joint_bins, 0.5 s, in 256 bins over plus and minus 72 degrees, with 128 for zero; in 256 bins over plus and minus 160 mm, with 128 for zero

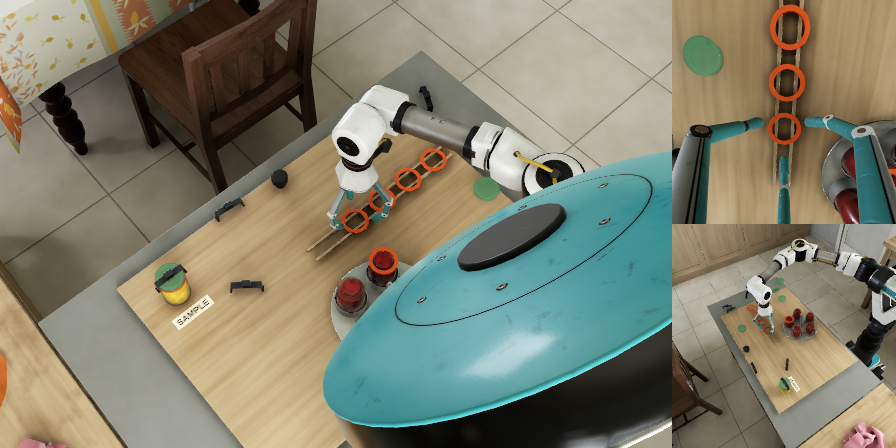R joints 109 59 -113 77 -81 80 44, 608 -389 56, 0 0 -100, -89 46 0, 72, tips 0 -42 200, 37 21 200, -36 21 200. Torso joints 262. Base. Camera 36 170 1461, 36 -32 -88, -67 -75 0

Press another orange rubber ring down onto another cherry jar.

123 128 128 127 127 123 128 105 128 128 128 128 128 128 128 128 128 128 128 128 128
